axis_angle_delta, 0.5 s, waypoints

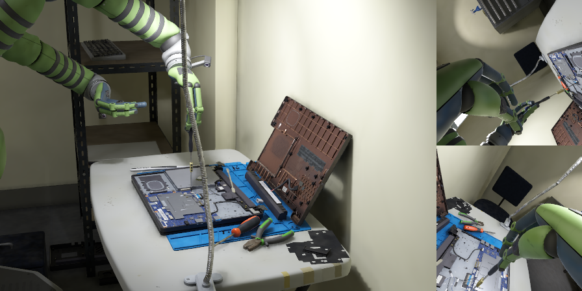R 650 -335 189, -5 -31 -95, 1 -95 31, 2, tips 16 33 147, 23 49 142, 5 50 141. L 544 -147 200, 78 -62 0, 62 78 1, 27, tips 15 -20 147, 23 -62 144, 6 -62 143. Camera 354 -1687 597, 25 92 -31, 97 -26 0

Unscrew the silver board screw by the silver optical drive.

right position: -0.3 0.0 -0.5; rotation: 0.01 0.01 1.00 25.0; gripper: 0.0; thumb: 0.1 1.5 -0.1; index: -0.3 -1.1 -0.5; middle: 0.0 -0.9 -0.5
left position: 0.0 0.0 0.0; gripper: 2.7; thumb: 0.0 0.0 0.0; index: 0.0 0.0 0.0; middle: 0.0 0.0 0.0
